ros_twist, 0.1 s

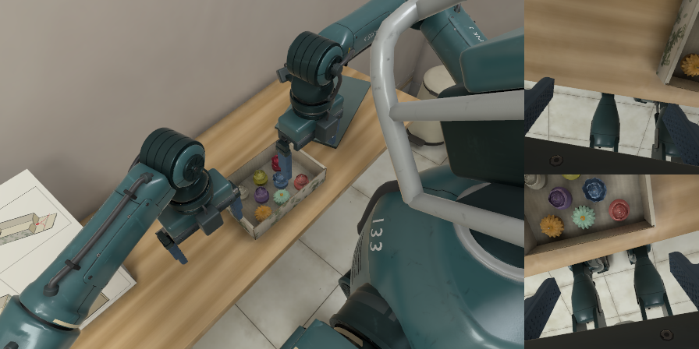R 327 -72 991, 1 0 -100, -6 -100 0, 110. L 352 162 971, 0 1 -100, -6 -100 -1, 110. Base. Camera 77 243 1477, 47 -37 -80, -70 -70 -9

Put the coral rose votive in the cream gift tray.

finished: true
